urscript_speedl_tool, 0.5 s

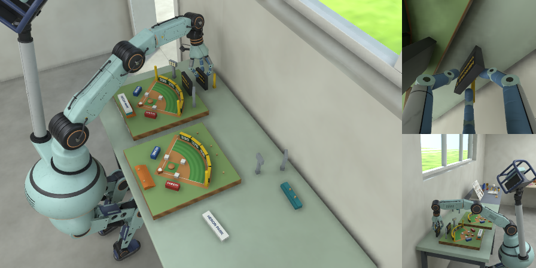R -3 1077 1387, 15 97 -17, 85 -4 52, 44, tips 0 -30 147, 26 15 147, -26 15 147. Base. Camera 1154, -1 74 68, 100 1 0

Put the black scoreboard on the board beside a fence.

speedl(in_tool([0.002, 0.000, 0.011, 0.00, 0.00, 0.00]), a=5)
rq_move(205)
set_thumb([0.000, 0.008, -0.001])
set_index([-0.009, -0.005, -0.001])
set_middle([0.009, -0.005, -0.001])
set_base([0.000, 0.000, 0.000])
